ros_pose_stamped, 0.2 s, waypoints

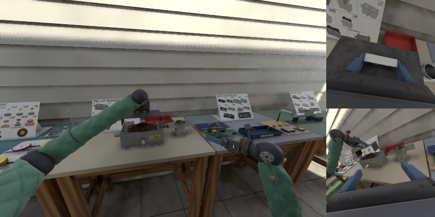R 596 -376 184, 85 52 -7, 50 -84 -21, 110. L 904 -7 239, 76 0 -65, 0 -100 0, 80. Base. Camera 154 -21 496, 93 -18 -31, -19 -98 0
right_pose: {position: {x: 0.5962, y: -0.3759, z: 0.1843}, orientation: {x: -0.721, y: -0.126, z: -0.633, w: 0.253}}
right_gripper: {position: 0.1100}
left_pose: {position: {x: 0.9037, y: -0.0071, z: 0.2387}, orientation: {x: -0.908, y: 0.001, z: -0.420, w: 0.001}}
left_gripper: {position: 0.0799}
base: {forward: 0.0000, left: 0.0000, turn_left: 0.000}

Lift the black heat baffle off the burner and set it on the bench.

right_pose: {position: {x: 0.5958, y: -0.3759, z: 0.1844}, orientation: {x: -0.721, y: -0.126, z: -0.633, w: 0.253}}
left_pose: {position: {x: 0.9025, y: -0.0069, z: 0.2415}, orientation: {x: -0.907, y: 0.001, z: -0.422, w: 0.001}}
left_gripper: {position: 0.0700}
